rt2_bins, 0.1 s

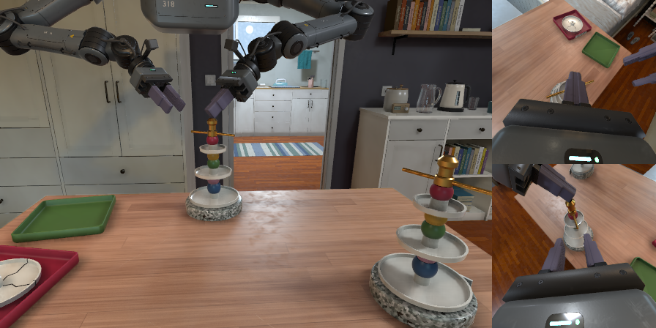R 350 -70 1094, 52 57 -64, 74 -67 0, 38. L 436 22 1090, 36 -68 -64, -89 -46 0, 0. Base. Camera 1161 -49 1186, -93 20 -30, 21 98 1

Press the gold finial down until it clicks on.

0 128 128 128 128 128 128 153 128 128 128 128 128 128 255 128 128 128
